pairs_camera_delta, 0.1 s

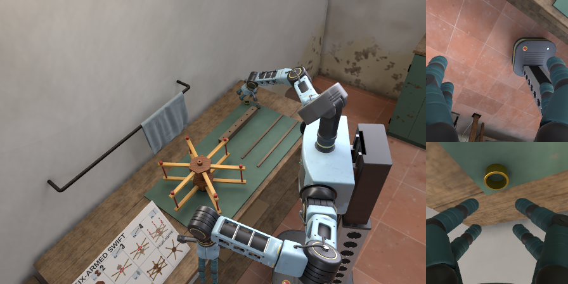R 197 -287 2059, -12 24 96, -90 38 -21, 41, tips 19 -29 131, 19 29 131, -19 29 131, -19 -29 131. L 0 359 1048, 11 68 73, 17 -74 66, 112, tips 19 66 131, 19 -66 131, -19 -66 131, -19 66 131. Base. Camera 1404, -11 -68 -73

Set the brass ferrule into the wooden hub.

R: position x=+5 y=+20 z=+18 rotation rx=+0.0 ry=-0.5 rz=+0.4 grip=+1 thumb thumb_x=+0 thumb_y=+0 thumb_z=+0 index index_x=+0 index_y=+0 index_z=+0 middle middle_x=+0 middle_y=+0 middle_z=+0 ring ring_x=+0 ring_y=+0 ring_z=+0 | L: position x=+0 y=+0 z=+0 rotation rx=+0.1 ry=+0.0 rz=+0.0
